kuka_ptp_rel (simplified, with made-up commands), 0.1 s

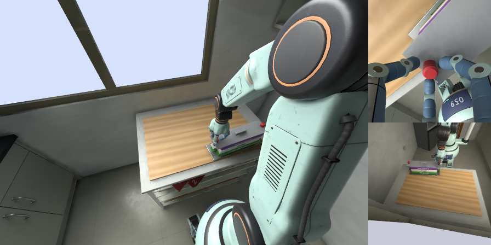R joints 14 13 127 -3 35 152, 348 -102 979, -2 -5 -100, -96 -28 4, 33, tips 0 -24 146, 21 12 146, -22 13 147. Torso joints 302. Base. Camera 44 185 1552, 62 -21 -76, -32 -95 0

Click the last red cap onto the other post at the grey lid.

PTP_REL {A1 0.30, A2 -1.82, A3 -0.75, A4 0.54, A5 2.55, A6 -0.78}
GRIP(35.1)
SET_thumb({thumb_x 0.0, thumb_y -3.4, thumb_z 0.0})
SET_index({index_x 3.2, index_y 1.7, index_z -0.1})
SET_middle({middle_x -2.6, middle_y 1.2, middle_z 0.1})
